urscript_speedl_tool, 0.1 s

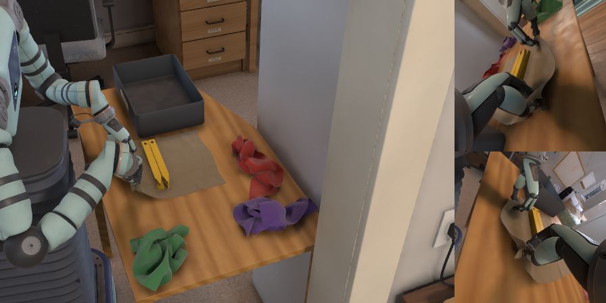R -251 1042 1156, 1 100 4, 29 -4 96, 0, tips 14 39 102, 18 47 105, 7 44 104. L -309 1066 1303, 2 100 -1, -88 2 47, 5, tips 13 -34 102, 18 -50 104, 3 -54 104. Base. Camera 1877, 0 63 78, 100 0 0

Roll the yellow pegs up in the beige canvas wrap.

speedl(in_tool([0.000, 0.000, 0.000, 0.00, 0.00, 0.00]), a=5) # right
rq_move(255) # right
set_thumb([0.000, 0.000, 0.000]) # right
set_index([0.000, 0.000, 0.000]) # right
set_middle([0.000, 0.000, 0.000]) # right
speedl(in_tool([0.000, 0.000, 0.000, 0.00, 0.00, 0.00]), a=5) # left
rq_move(219) # left
set_thumb([0.002, 0.018, 0.008]) # left
set_index([0.000, -0.012, 0.006]) # left
set_middle([0.000, 0.000, 0.000]) # left
set_base([0.000, 0.000, 0.00])
